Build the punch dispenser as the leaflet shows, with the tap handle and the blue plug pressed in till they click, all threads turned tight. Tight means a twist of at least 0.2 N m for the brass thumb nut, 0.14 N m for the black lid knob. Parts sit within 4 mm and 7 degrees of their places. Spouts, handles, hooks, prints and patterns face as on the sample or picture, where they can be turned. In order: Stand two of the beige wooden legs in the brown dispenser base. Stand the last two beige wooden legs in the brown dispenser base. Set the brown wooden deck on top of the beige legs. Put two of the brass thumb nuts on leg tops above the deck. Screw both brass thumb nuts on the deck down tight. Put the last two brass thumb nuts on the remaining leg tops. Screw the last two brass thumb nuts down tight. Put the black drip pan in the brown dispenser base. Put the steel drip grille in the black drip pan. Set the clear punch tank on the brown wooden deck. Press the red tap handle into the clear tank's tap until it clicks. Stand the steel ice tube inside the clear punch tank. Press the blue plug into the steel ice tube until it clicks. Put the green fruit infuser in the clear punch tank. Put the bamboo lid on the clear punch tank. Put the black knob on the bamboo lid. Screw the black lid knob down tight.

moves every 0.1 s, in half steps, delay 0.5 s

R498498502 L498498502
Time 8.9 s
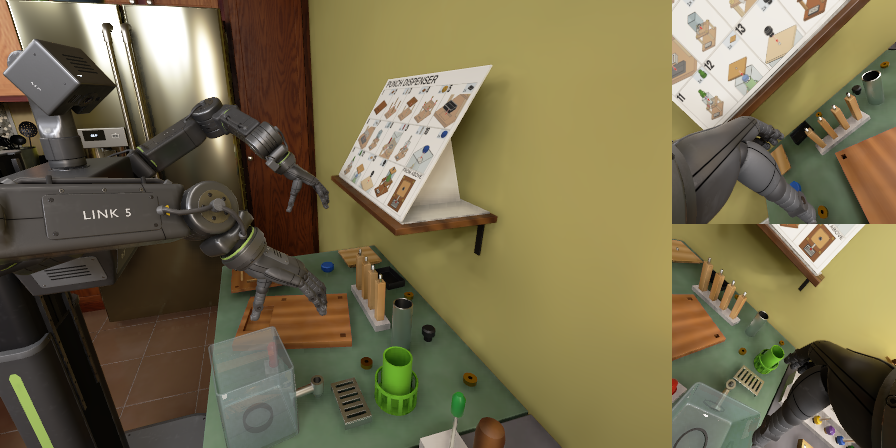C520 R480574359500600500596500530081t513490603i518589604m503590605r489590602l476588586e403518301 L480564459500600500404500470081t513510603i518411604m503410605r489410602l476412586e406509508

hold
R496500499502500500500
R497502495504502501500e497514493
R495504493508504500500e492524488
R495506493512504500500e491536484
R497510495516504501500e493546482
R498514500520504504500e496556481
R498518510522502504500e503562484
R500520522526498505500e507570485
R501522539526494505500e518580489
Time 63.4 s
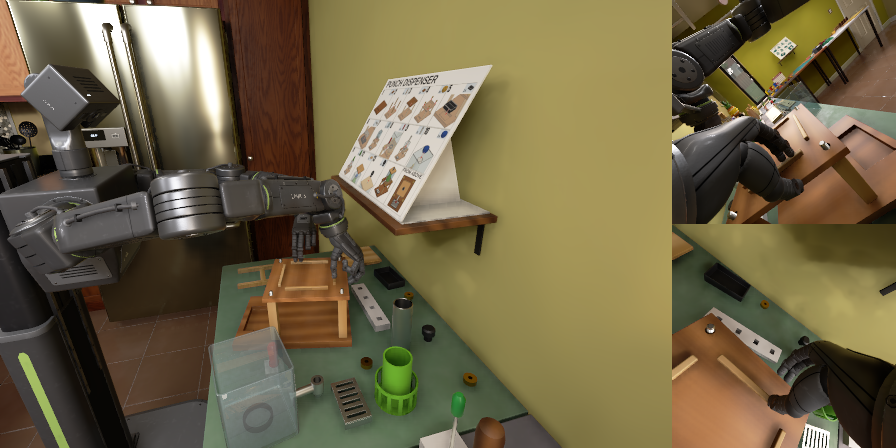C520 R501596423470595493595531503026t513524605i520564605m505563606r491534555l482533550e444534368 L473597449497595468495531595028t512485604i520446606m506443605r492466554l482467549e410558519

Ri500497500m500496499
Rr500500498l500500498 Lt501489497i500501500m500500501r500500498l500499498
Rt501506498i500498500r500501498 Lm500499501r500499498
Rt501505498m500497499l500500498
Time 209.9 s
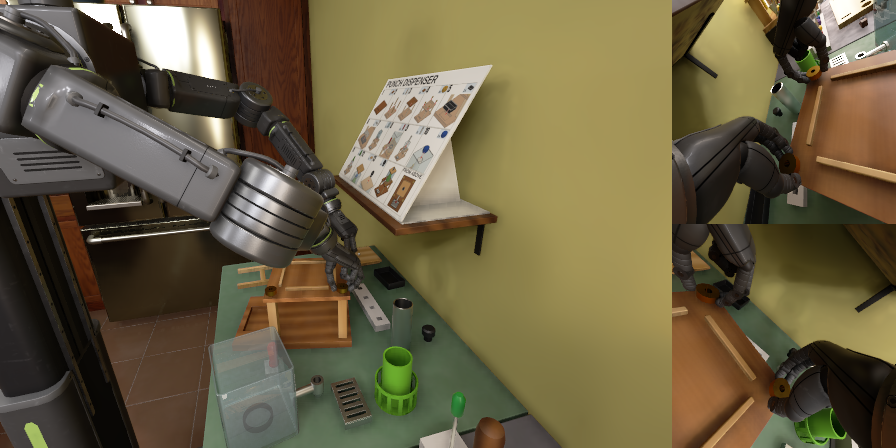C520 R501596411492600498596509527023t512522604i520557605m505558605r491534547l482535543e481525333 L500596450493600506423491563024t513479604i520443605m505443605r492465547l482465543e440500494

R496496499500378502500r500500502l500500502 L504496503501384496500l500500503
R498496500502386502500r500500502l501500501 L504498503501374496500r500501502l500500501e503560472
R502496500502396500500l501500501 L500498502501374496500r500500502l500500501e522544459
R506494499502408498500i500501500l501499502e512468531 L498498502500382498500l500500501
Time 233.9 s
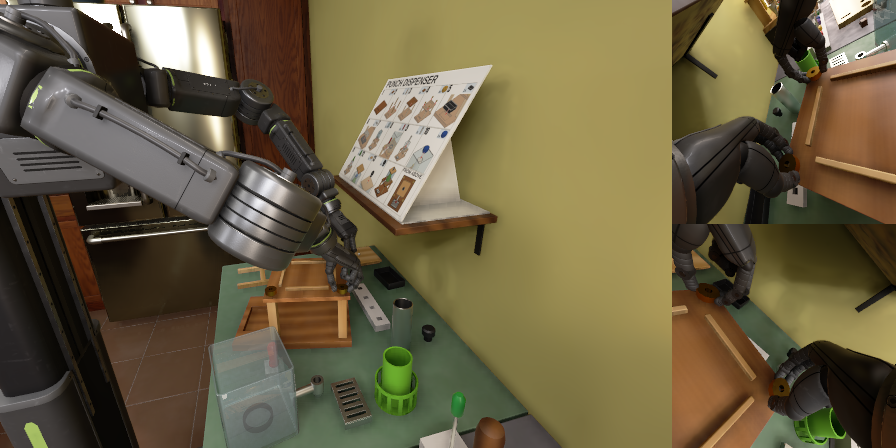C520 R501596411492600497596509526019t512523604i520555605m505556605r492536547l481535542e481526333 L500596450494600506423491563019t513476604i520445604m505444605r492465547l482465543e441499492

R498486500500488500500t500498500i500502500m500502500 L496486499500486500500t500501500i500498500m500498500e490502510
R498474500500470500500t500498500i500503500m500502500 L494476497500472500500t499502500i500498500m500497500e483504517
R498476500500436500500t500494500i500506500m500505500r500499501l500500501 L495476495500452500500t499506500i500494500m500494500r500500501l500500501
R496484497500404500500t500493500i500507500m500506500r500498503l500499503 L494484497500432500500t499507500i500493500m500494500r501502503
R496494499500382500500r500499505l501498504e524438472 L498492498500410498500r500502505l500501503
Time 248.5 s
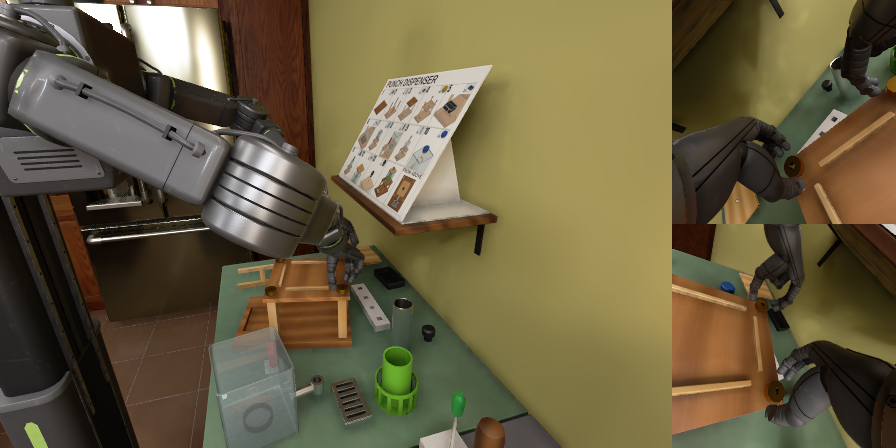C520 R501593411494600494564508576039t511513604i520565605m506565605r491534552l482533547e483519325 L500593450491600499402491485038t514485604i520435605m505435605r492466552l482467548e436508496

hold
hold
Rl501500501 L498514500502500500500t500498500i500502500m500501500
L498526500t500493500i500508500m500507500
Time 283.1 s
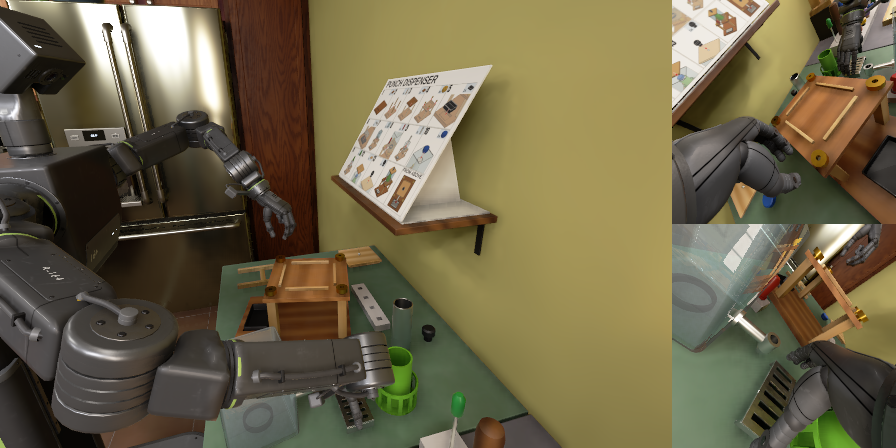C520 R503626364509599505470498595081t513482599i517595601m503598601r489598598l476595580e446556313 L459583456500600500403500522023t513479605i520443605m505443605r491466556l482468550e388517516

hold
hold
R496500499t500505503i500492503m500495503r500495503l500496503
Rl500492506
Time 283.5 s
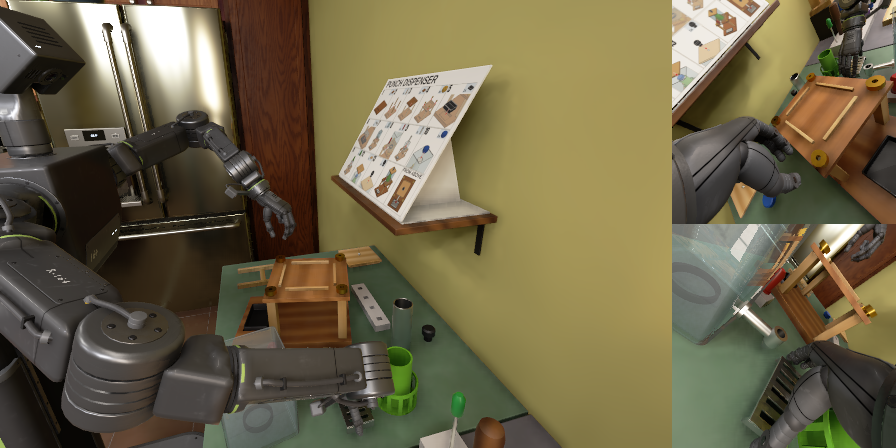C520 R503631364509599505470498595081t513482599i517596601m503598601r489598598l476595580e446558315 L459583456500600500403500522023t513479605i520443605m505443605r491466556l482468550e388517516

R496500499i500495502l500495504
Rt500499499m500495503r500495503l500495503
Rt500499499m500495502r500496502
Rt500506502i501497501m500499500r500493501l500496502
Rt500511504i501496502
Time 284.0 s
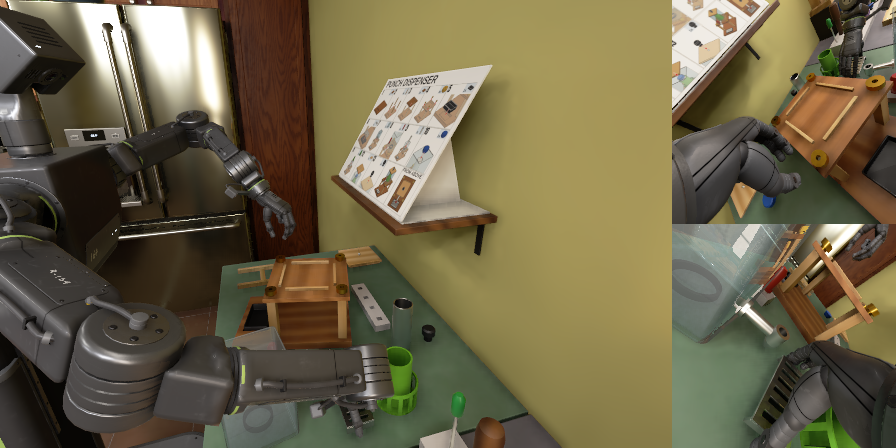C520 R503631364509599505470498595081t513483600i517591603m503596602r489596599l476594582e446558315 L459583456500600500403500522023t513479605i520443605m505443605r491466556l482468550e388517516

hold
Ri500495502
Rt501506502r500497501
R498496502i499493502m500499500r500496501
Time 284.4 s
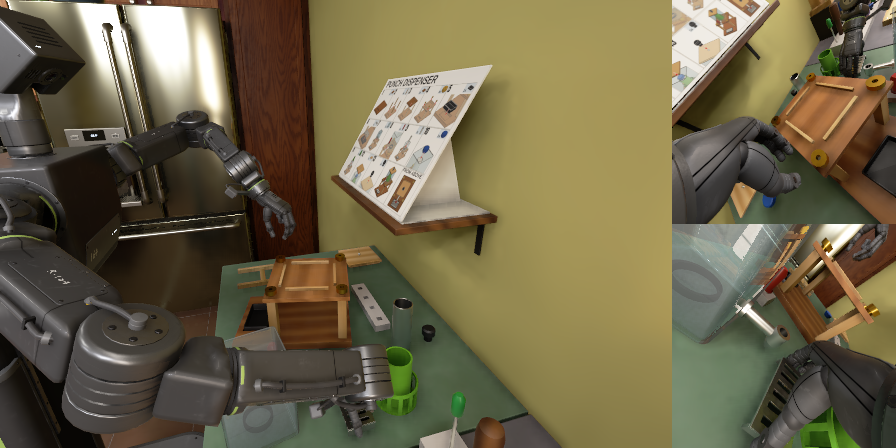C520 R503631364509599505470498595081t512482599i517589604m504590605r490590602l476587586e446559315 L459583456500600500403500522023t513478605i520443605m505443605r491466556l482468550e388517516

R498492502i499494502
R498488500
R498480500
R496480499t498505501i500494502
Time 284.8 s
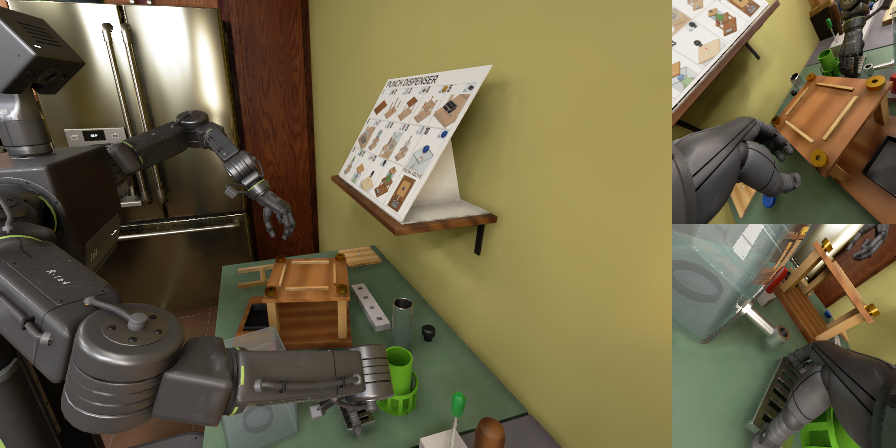C520 R503631364509599505470498595081t512487602i518590604m504591604r489588601l476585587e446558315 L459583456500600500403500522023t513478605i520443605m505443605r491466556l482468550e388517516

R496484501
hold
hold
hold
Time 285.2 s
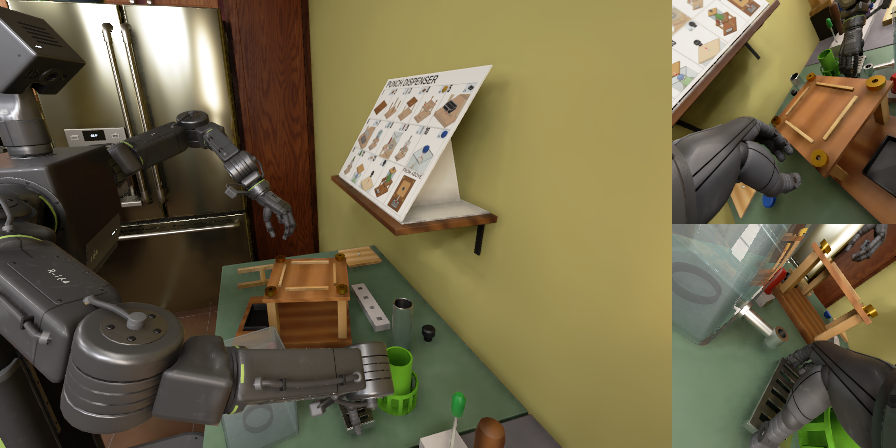C520 R503630364509599505470498595081t514487602i517589604m504591604r489587602l476585587e446558315 L459583456500600500403500522023t513478605i520443605m505443605r491466556l482468550e388517516

hold
hold
Rt497504501r501496501
hold
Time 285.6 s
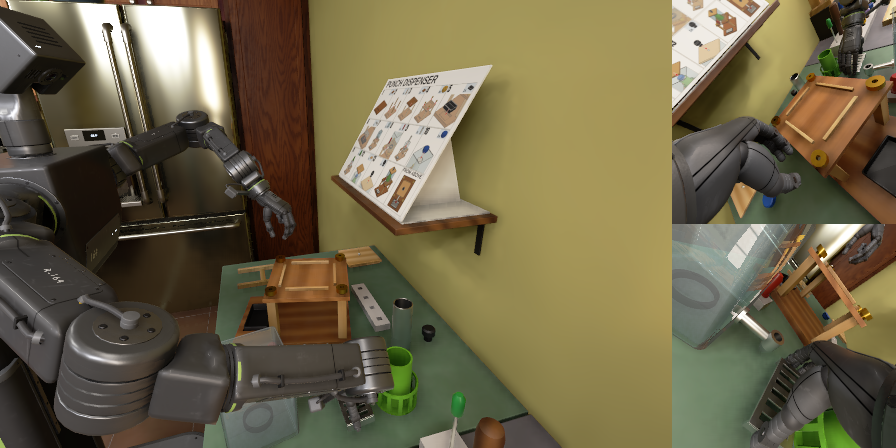C520 R503628364509599505470498595081t513487602i517588604m504591604r489587602l476585587e446557314 L459583456500600500403500522023t513479605i520443605m505443605r491466556l482468550e388517516

hold
R494498519500496500500
R490498541500492500500
R484498560500490500500
R485496570500488500500e518498536
R490498571500488498500t500504501
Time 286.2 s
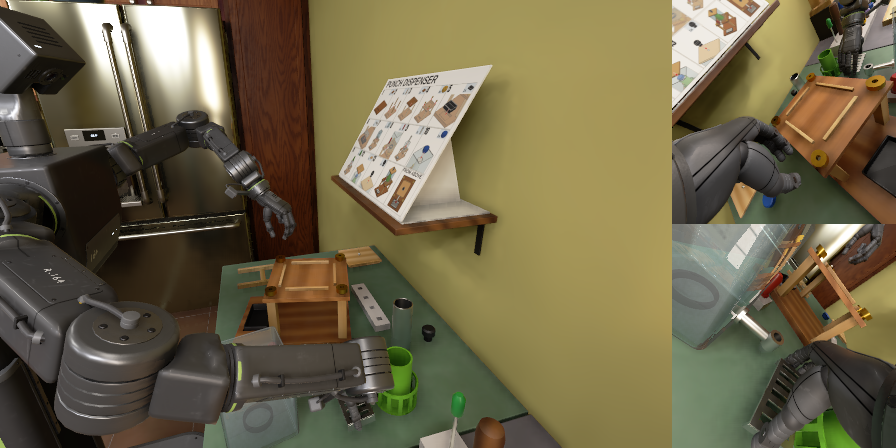C520 R503628364509599505470498595081t512486602i517588605m504591604r490587602l476585587e446557314 L459583456500600500403500522023t513478605i520443605m505443605r491466556l482468550e388517516

R499498571500486498500
R512500565500484500500
R521500559500484500500
R522506545500488500500
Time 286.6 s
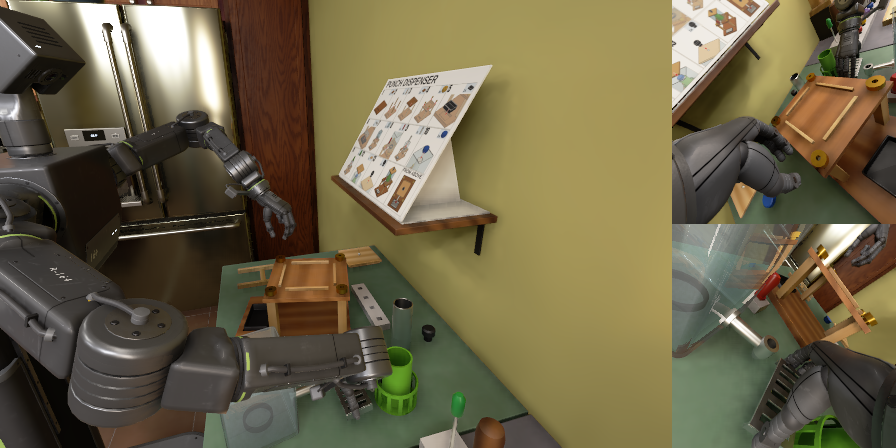C520 R502628370509599505466498594081t512486602i517588605m504591604r490587602l476585587e447557316 L459583456500600500403500522023t513478605i520443605m505443605r491466556l482468550e388517516

R515512529500492498500
R506512513
hold
hold
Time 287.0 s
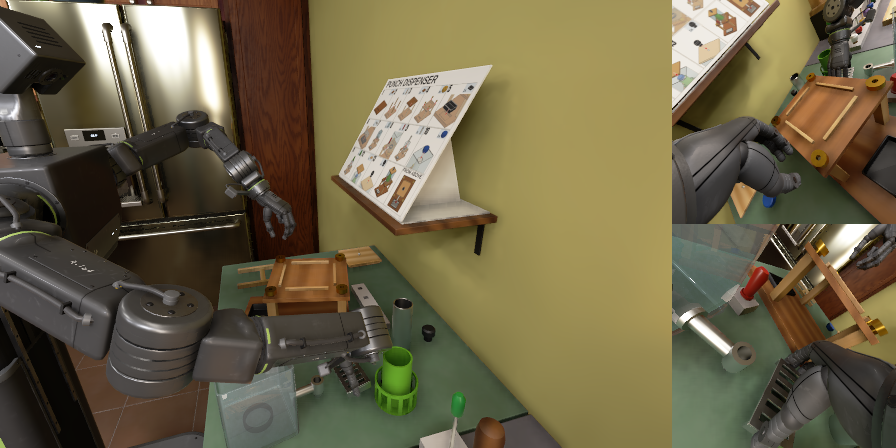C520 R503628382509599506458498591081t513487602i517588605m504591604r490587602l476585587e450558324 L459583456500600500403500522023t513479605i520443605m505443605r491466556l482468550e388517516

hold
hold
Rt499502500i500497501r500498500
Rt501500500i501500500r500501500
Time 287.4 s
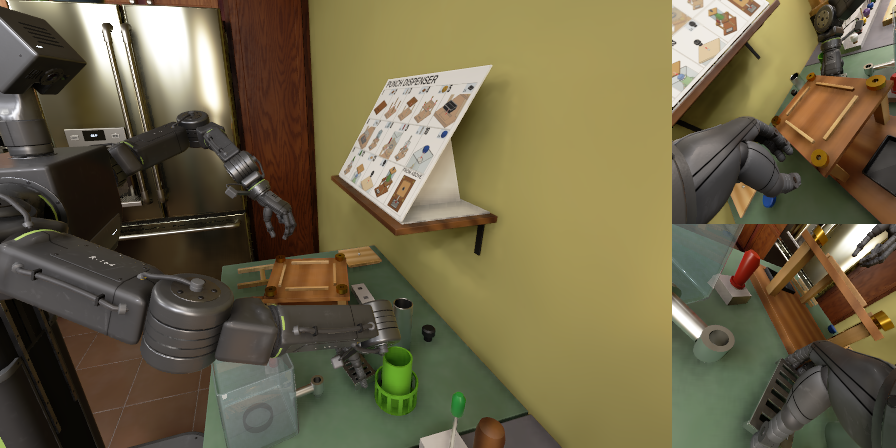C520 R505630387509599507454498589081t513486602i517588605m504591604r490587602l476585587e453560334 L459583456500600500403500522023t513478605i520443605m505443605r491466556l482468550e388517516

Rt500499499i500501499m500501499l500501499
R498498500t500499499i500502499m500502499r500502500l500502499
R498490500t500498499i500503499m500503498r500503500l500503498
R498482500t500498499i500504498m500504498r500503500l500504498
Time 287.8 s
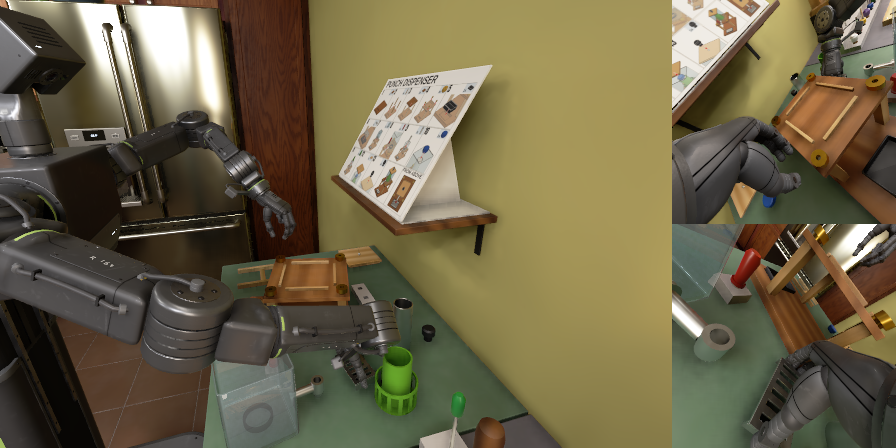C520 R505630387509599507454498589081t513486602i517588605m504591604r490587602l476585587e453561334 L459583456500600500403500522023t513479605i520443605m505443605r491466556l482468550e388517516

R498472500t500497498i500505497m500502499r500503499l500502499
R498466500t500499499i500506496m500502500r500507497l500503498
R496472499r500506497l500503498
Rt500501501i501506497m500501500l500504497
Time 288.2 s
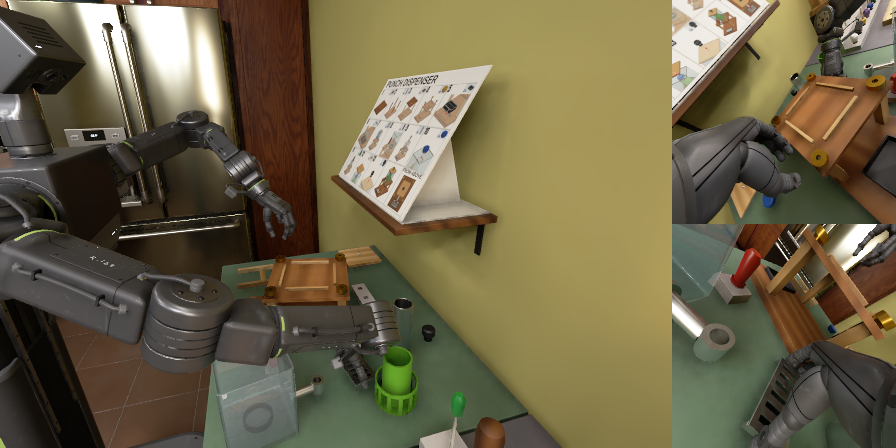C520 R505630387509599507454498589081t513484600i517588604m504592603r490588602l476586586e453561334 L459583456500600500403500522023t513479605i520443605m505443605r491466556l482468550e388517516

R496492501500498502500m500501500
hold
hold
hold
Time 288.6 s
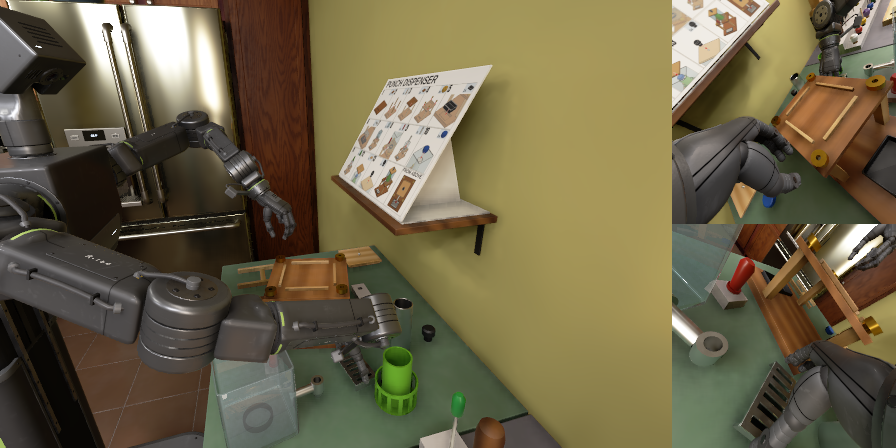C520 R506626387509599507454498589081t513482599i517591603m503595602r490594600l476590584e453559333 L459583456500600500403500522023t513478605i520443605m505443605r491466556l482468550e388517516

hold
Rl501501500
hold
hold
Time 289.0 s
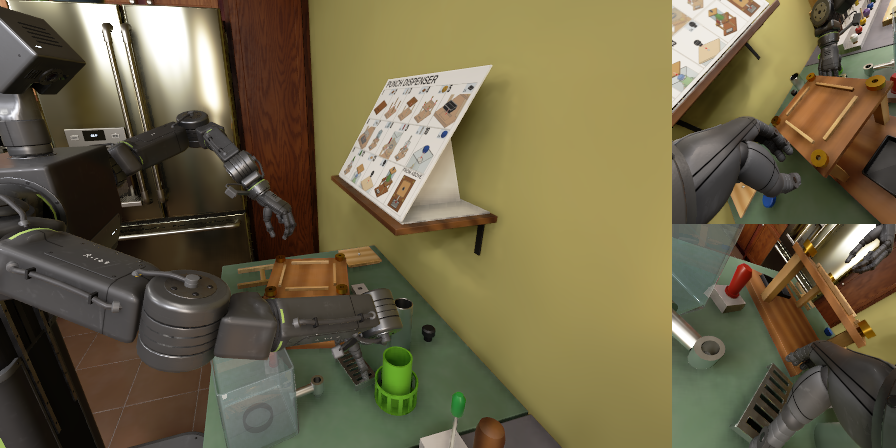C520 R505625387508599507453498588081t513483600i518593603m503596602r490597599l476593582e453558332 L459583456500600500403500522023t513478605i520443605m505443605r491466556l482468550e388517516

R496500497
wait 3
Ri500503498
Ri500503498
Ri500503498
hold
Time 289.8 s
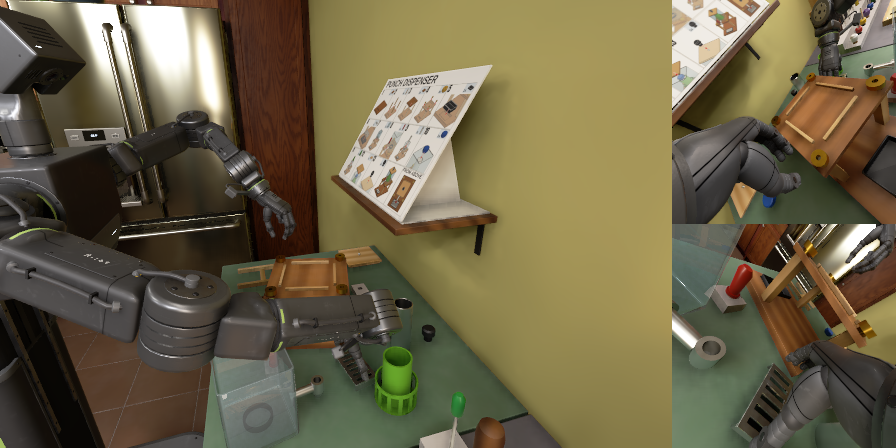C520 R505625387508599507453498588081t513483600i518593603m503596602r490597599l477594581e453558332 L459583456500600500403500522023t513478605i520443605m505443605r491466556l482468550e388517516

Ri500504498
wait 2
Ri500502498
Rt499502501i501500500m500499501r500492502l500499501
Rt499504502i502498501m501497502r500468500l501483508
Rt500506503i502497502m501495503r501443481l504453503
Ri502497501m502495502r502446461l506441480
Rr501468460l504457462
Rt500502501m501498501r501491475
Rl500498485
hold
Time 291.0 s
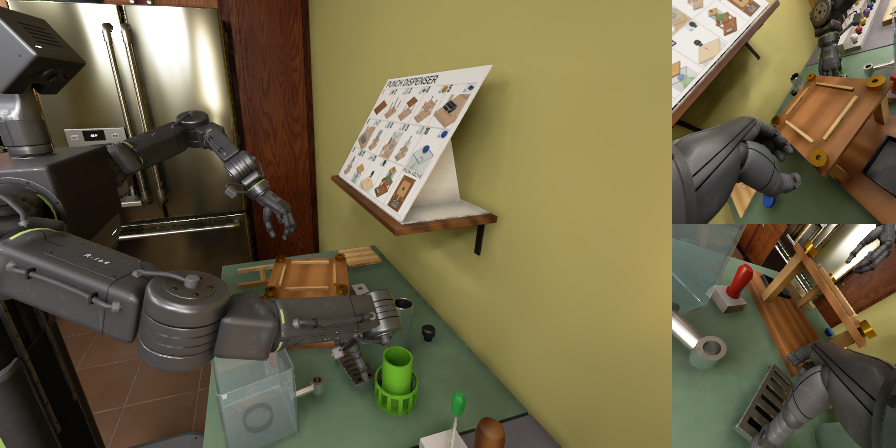C520 R505625387508599507453498588081t513485601i519592603m504594603r490577601l477585587e453558332 L459583456500600500403500522023t513479605i520443605m505443605r491466556l482468550e388517516

R498496502500506500500t500506501i500491501m500494500r500501496l501500497
R498494502500514500500t500511501m500488500
R500490500500526500500t500512501i500492501e500490480
R500488500502536502500i500495500m500495500e494486468
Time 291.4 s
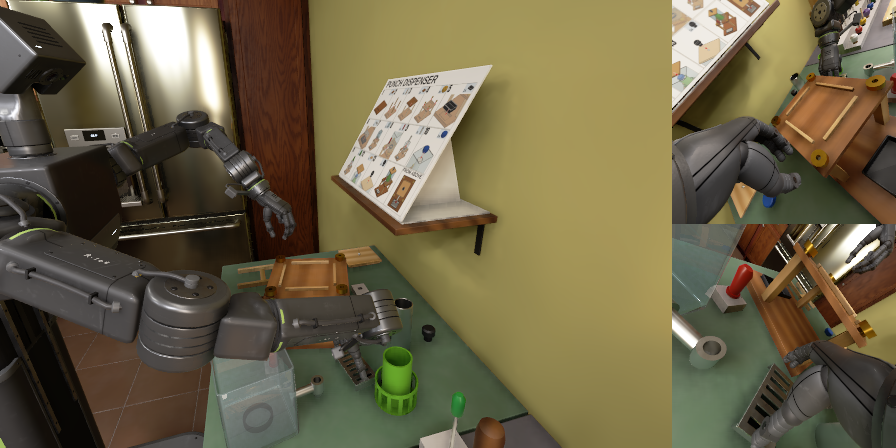C520 R505625387508599507453498588081t513489603i520589604m505590605r491533560l482532554e453558332 L459583456500600500403500522023t513479605i520443605m505443605r491466556l482468550e388517516

R502486498502544502500t500502501i500499500
R502486500502546502500t500498500i500496500m500498500r500500499
R502484500502548502500t500493498i500499500r500499500
R502484500502548502500t500500499
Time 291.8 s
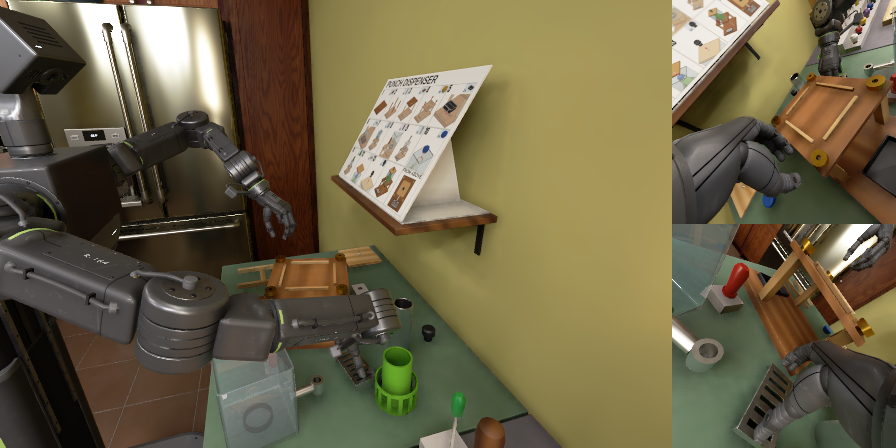C520 R505625387508599506457498590074t513495604i520581605m505582605r491534556l482532550e453558331 L459583456500600500403500522023t513479605i520443605m505443605r491466556l482468550e388517516

R502484500502548502500r500500501
R502484500502548502500t500504500
R502486502504550503500t500502500i500498500m500498500e496472479
R502488500504550503500t500506501i500496501m500496500r500500498l500501499
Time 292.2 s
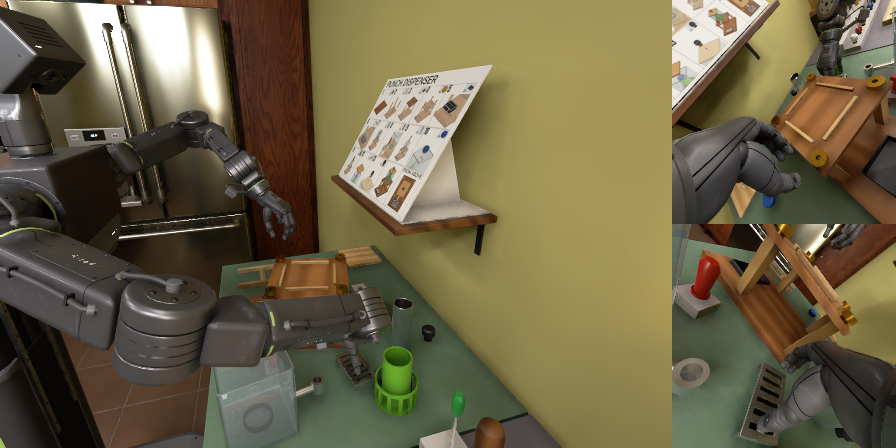C520 R506623387508600504480497598065t513500605i520577605m505578605r491534555l482532550e452555325 L459583456500600500403500522023t513479605i520443605m505443605r491466556l482468550e388517516

R502490500504548503500t500501500i500499500m500499500r500500499l500501500
R500494500502548502500i500501500m500501500
R500498500502548502500r500500501l500500501
R500502500504548503500
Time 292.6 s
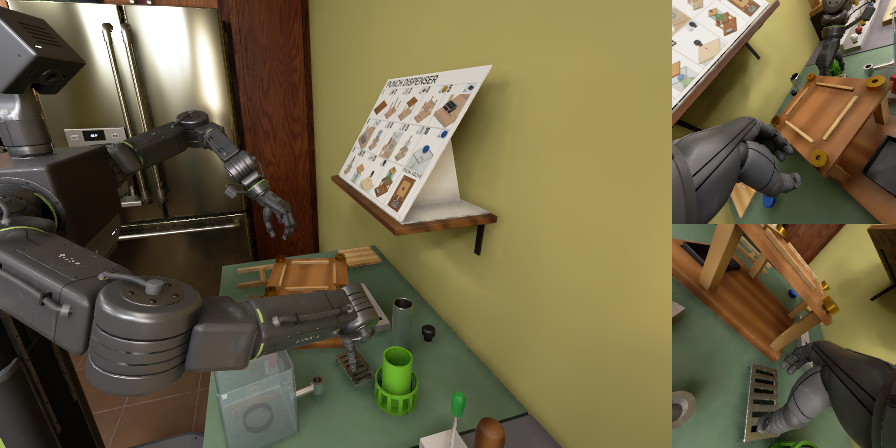C520 R507620387508600502509497600063t513501605i520577605m505577605r492534556l482532550e450552319 L459583456500600500403500522023t513479605i520443605m505443605r491466556l482468550e388517516

R498504500504550503500i500501500e508470510
R496508501504550501500
R496512501504550501500
R496514501504548501500
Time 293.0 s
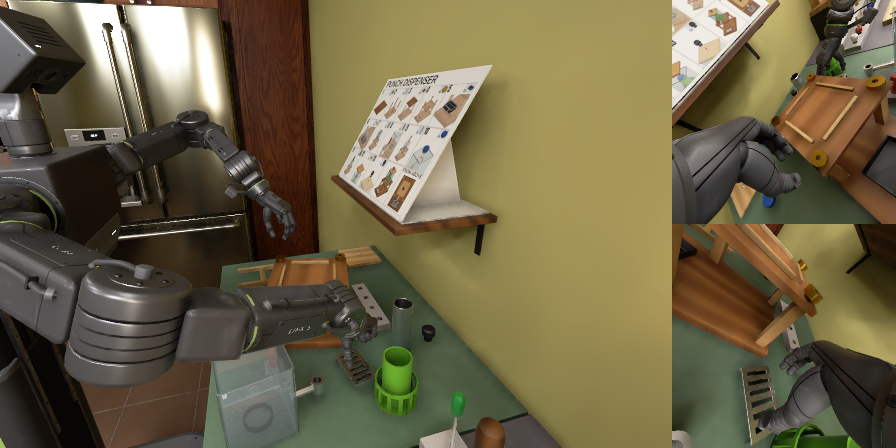C520 R508619387507600502536496593060t513503605i520575605m505576605r492534555l482533550e449547316 L459583456500600500403500522023t513479605i520443605m505443605r491466556l482468550e388517516

R498514500506550501500
R500514500506550501500
R500514498504546501500
R498514500504538501500
